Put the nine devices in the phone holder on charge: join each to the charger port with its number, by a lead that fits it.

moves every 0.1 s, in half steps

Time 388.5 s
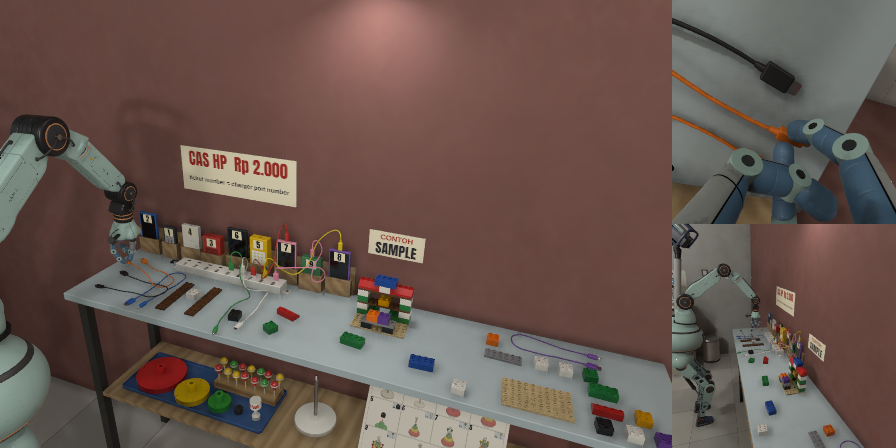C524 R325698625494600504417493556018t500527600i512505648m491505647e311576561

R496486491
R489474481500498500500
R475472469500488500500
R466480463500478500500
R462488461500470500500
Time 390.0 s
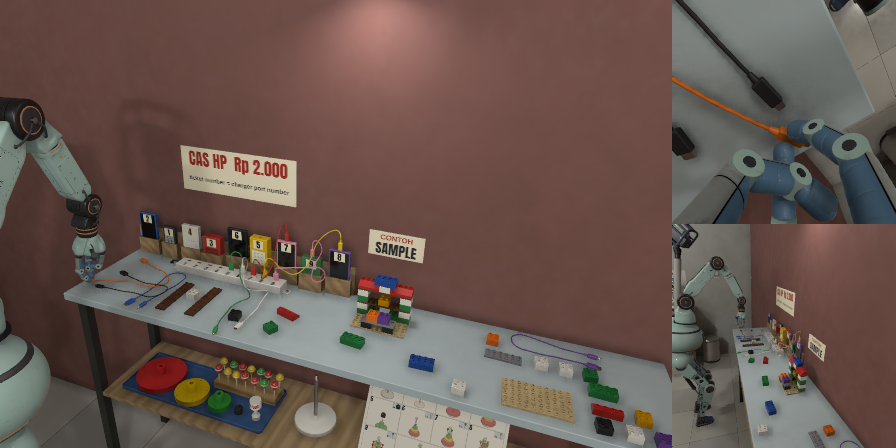C524 R306701596493600499401493491018t500527600i512505648m491505647e303564551

R496522488
R498512494
Rt500500499
Ri496499499m503500499
hold
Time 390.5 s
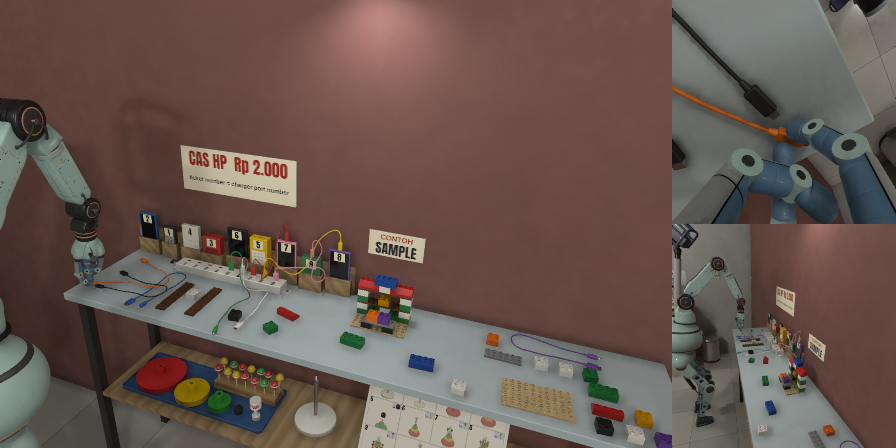C524 R306702595493600500401493491018t500527599i512504648m490505646e303564552

Rt500500501i496498499
Rt500500501i498499500m502500500
Rt500501500i500501500m501500500
R500500500t500498500i502502500m498501500
Rt500496503i504503499m496503500
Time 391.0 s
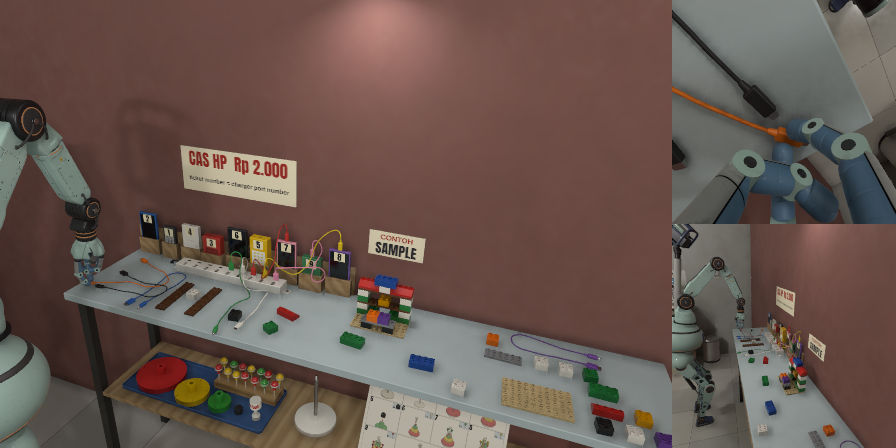C524 R306702595493600499401493492018t500527599i513504648m489505646e303564552

R500496500t500487511i505504496m494504497
R500492500t500470523i511508491m487508491
R500484500t500466524i507506489m492506490
R500478500t500469520i504504490m495504491
R508466497502506499500t500480512i500501494m500501495
